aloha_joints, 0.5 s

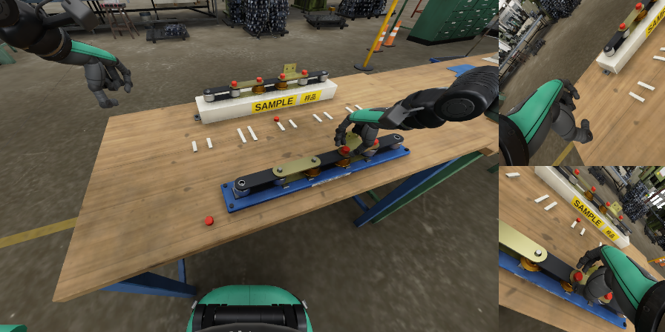R joints 77 82 -63 124 75 -60 24, 488 -264 79, 1 0 -100, 94 34 1, 30, tips 15 25 124, 24 70 126, 6 69 125, -10 41 62, -21 39 56. L joints 110 73 -82 109 77 -75 37, 545 309 182, 0 0 -100, -100 1 0, 30, tips 16 -16 107, 16 -77 107, 6 -44 74, -10 -40 66, -22 -39 60. Torso joints 199. Base. Head 0 40. Camera 161 0 391, 64 0 -77, 0 -100 0
[1.917, 1.278, -1.429, 1.904, 1.336, -1.311, 0.641, 0.31, 0.016, -0.016, 0.107, 0.016, -0.077, 0.107, 0.006, -0.044, 0.074, -0.010, -0.040, 0.066, -0.022, -0.039, 0.060, 1.339, 1.434, -1.106, 2.165, 1.302, -1.041, 0.426, 0.31, 0.015, 0.025, 0.124, 0.024, 0.070, 0.126, 0.006, 0.069, 0.125, -0.010, 0.041, 0.062, -0.021, 0.039, 0.056, 0.199, 0.000, 0.000, 0.000, 0.002, 0.697]

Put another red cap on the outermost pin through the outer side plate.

[1.918, 1.278, -1.429, 1.905, 1.337, -1.311, 0.641, 0.31, 0.016, -0.015, 0.107, 0.016, -0.078, 0.107, 0.006, -0.044, 0.074, -0.010, -0.040, 0.066, -0.021, -0.039, 0.060, 1.359, 1.430, -1.087, 2.162, 1.328, -1.073, 0.420, 0.33, 0.016, 0.024, 0.124, 0.023, 0.070, 0.126, 0.006, 0.070, 0.126, -0.010, 0.041, 0.065, -0.021, 0.039, 0.060, 0.199, 0.000, 0.000, 0.000, 0.001, 0.697]
